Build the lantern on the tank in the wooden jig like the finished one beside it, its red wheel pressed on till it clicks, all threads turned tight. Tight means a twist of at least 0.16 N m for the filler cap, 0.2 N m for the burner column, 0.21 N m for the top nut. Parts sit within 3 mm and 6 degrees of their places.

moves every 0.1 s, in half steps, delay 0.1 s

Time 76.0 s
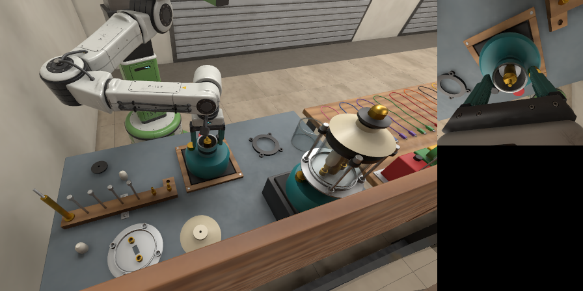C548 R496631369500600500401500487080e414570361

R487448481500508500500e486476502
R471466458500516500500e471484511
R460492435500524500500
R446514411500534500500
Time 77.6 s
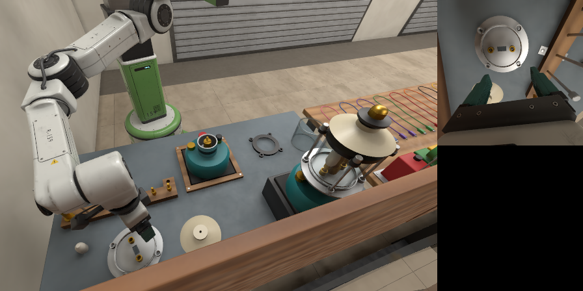C548 R451642296500600501434500575083e407573365

R478550457497516501500
R492544479497508501500
R499530493
R501514498
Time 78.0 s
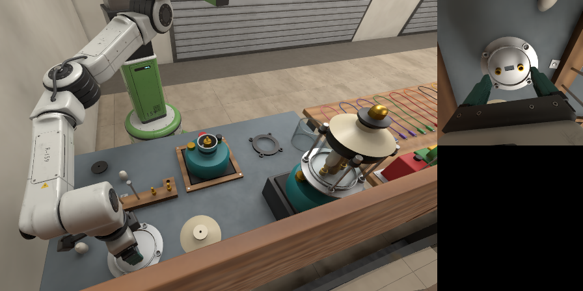C548 R448650290500600500440500580083e412576363

hold
hold
hold
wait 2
R500508500
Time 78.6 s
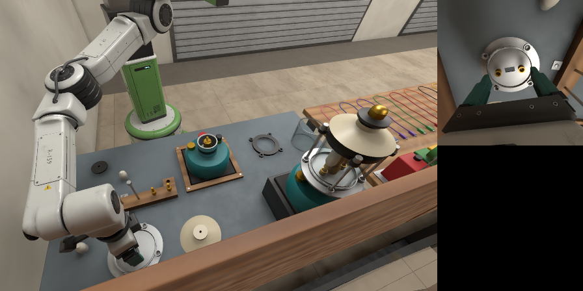C548 R448651290500600500440500580083e412577363

R500516500
R502528501
R503532499
R503528499
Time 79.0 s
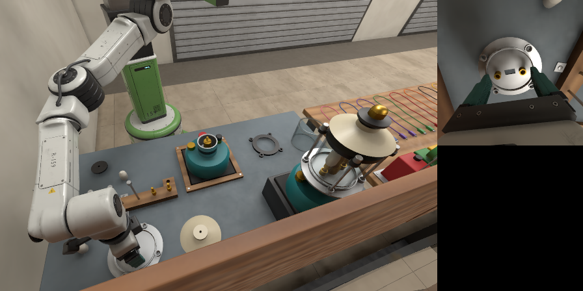C548 R448655290500600500440500580083e413579363

R500518500
R499508502
hold
hold
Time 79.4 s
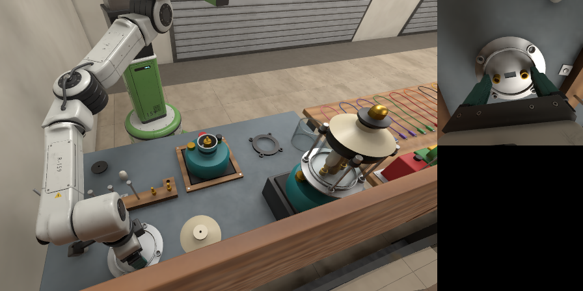C548 R448659290500600500440500580083e415581364

R500500500500500500492
hold
R500498500
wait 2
R500500500500500500492
hold
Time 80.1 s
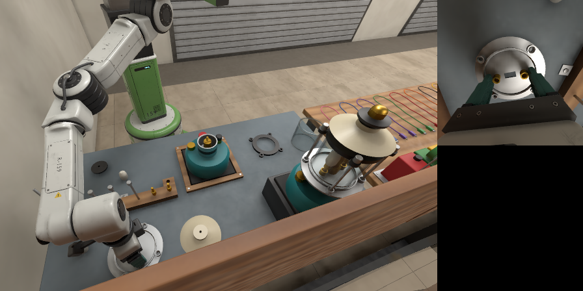C548 R448659290500600500440500580075e415581363

R500500500500500500492
hold
R500500500500500500492
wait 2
R500486500
R501468503500498500500
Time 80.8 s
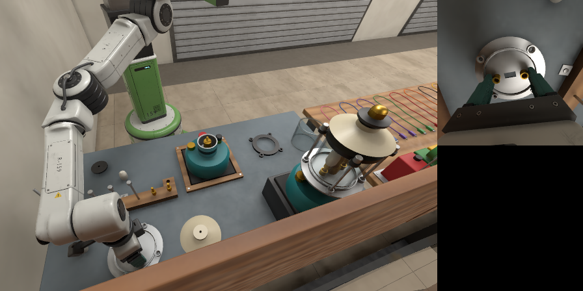C548 R448659290500600500440500580073e415581363

R508444515500492500500
R520432533500484500500e464478507
R538434562500472500500e454480514
R551442585502462501500
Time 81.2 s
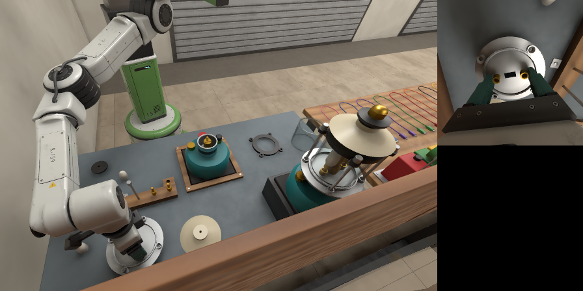C548 R451647295500600499434501575073e407576365

R559448600503456499500
R562450604503454499500
R564452605501454498500
R564450605500452500500
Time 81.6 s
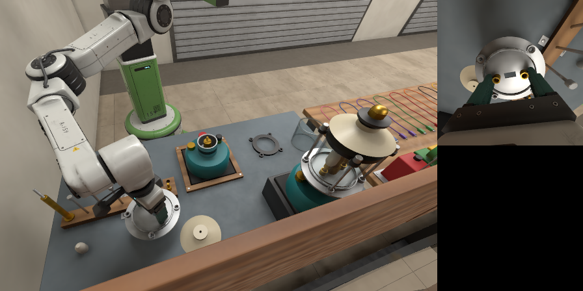C548 R462638312500600499416500554073e401572368

R564450605502452501500
R565450603502452501500
R565450603503454499500
R564448605503454499500
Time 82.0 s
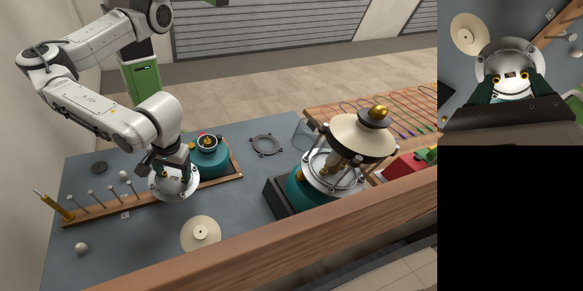C548 R476627337500600499402500519073e400566367

R565448603501452498500
R564452600501454498500e541482477
R557458591502458501500e547488475
R549468580502464501500e546490477
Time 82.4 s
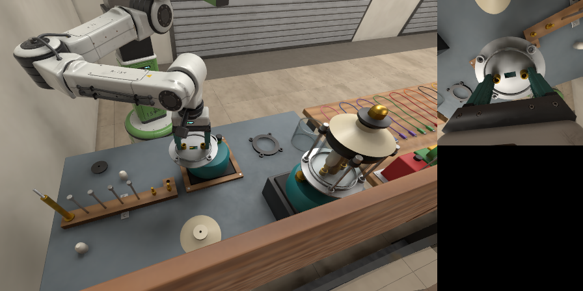C548 R488618355501600499401501490073e405562364

R537494559500474500500e536500484
R525520540500482500500e525512489
R514530522e511514494
R505526509501496498500
